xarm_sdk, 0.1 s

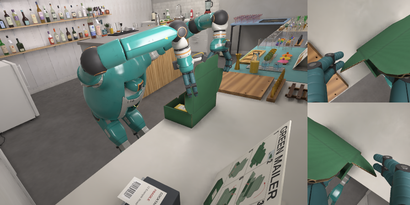R 569 -71 1007, 11 18 -98, 59 -80 -8, 64, tips 0 -42 146, 12 40 147, -12 40 147. L 578 184 1009, 11 -18 -98, -65 -76 7, 65, tips 0 41 145, 12 -41 147, -12 -40 147. Base. Camera 915 -679 1326, -60 65 -47, 77 63 -11
right.set_servo_cartesian([569.3, -70.9, 1007.1, -175.1, -11.5, 35.3])
right.set_gripper_position(434)
right.move_thumb(0.0, -41.6, 145.6)
right.move_index(11.5, 39.9, 146.8)
right.move_middle(-11.5, 39.9, 147.0)
left.set_servo_cartesian([577.6, 183.9, 1008.9, 175.7, -11.5, -39.5])
left.set_gripper_position(435)
left.move_thumb(0.0, 41.4, 145.4)
left.move_index(11.5, -40.5, 146.8)
left.move_middle(-11.5, -39.9, 146.7)
base.move(0.0, 0.0, 0.0)

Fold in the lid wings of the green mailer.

right.set_servo_cartesian([567.1, -67.9, 1004.4, -169.0, -14.4, 26.4])
right.set_gripper_position(438)
right.move_thumb(0.0, -41.9, 145.6)
right.move_index(11.5, 40.2, 146.9)
right.move_middle(-11.5, 40.3, 147.0)
left.set_servo_cartesian([574.3, 180.9, 1006.1, 169.4, -14.3, -30.6])
left.set_gripper_position(436)
left.move_thumb(0.0, 41.2, 145.4)
left.move_index(11.5, -40.9, 146.8)
left.move_middle(-11.5, -40.2, 146.7)
base.move(0.0, -0.1, 0.0)
